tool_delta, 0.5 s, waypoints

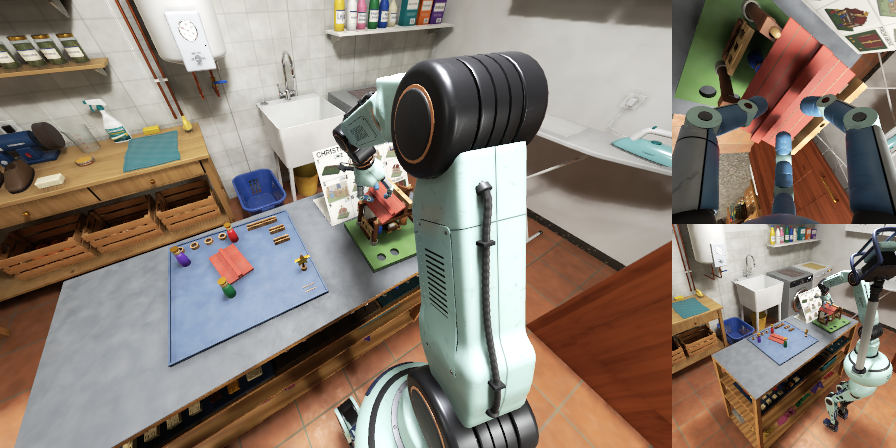R 136 468 580, 38 90 21, 78 -44 45, 39, tips 0 -27 147, 23 14 146, -25 14 147. Base. Camera 684, 0 73 69, 100 0 0

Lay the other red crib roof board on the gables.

R519408477510504429499t500501500i501500500m502500500 B500500500
